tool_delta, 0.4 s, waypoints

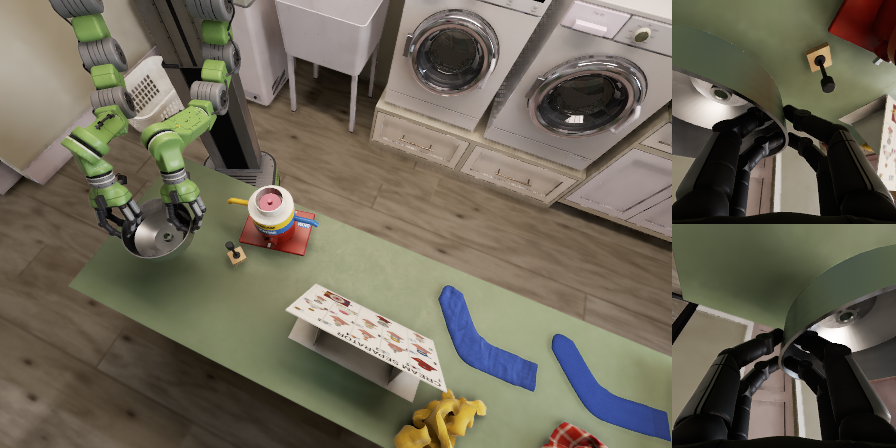R -575 859 381, 5 86 -50, 100 0 10, 0, tips 19 -6 146, 18 9 147, -18 6 146, -18 -9 147. L -396 862 399, 5 87 -50, 100 0 10, 0, tips 19 5 145, 18 -11 145, -18 -7 146, -18 7 146. Base. Camera 1080, 3 90 43, 100 -3 0

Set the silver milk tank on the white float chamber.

R485644417495500491501t500515492i500475486m500477487r500526486 L498645410495500492500t500487492i500522489m500524487r500478488
